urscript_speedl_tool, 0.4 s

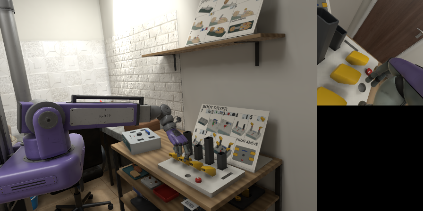R 73 430 928, -1 100 1, 57 1 -82, 39, tips 15 21 122, 24 75 123, 6 75 123, -9 31 78, -18 32 70. Camera 529, -2 19 98, 100 9 0

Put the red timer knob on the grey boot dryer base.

speedl(in_tool([-0.008, 0.208, 0.051, -0.01, 0.01, 0.58]), a=5)
rq_move(148)
set_thumb([0.000, 0.000, 0.000])
set_index([0.000, 0.000, 0.000])
set_middle([0.000, 0.000, 0.000])
set_ring([0.000, 0.000, 0.000])
set_little([0.000, 0.000, 0.000])
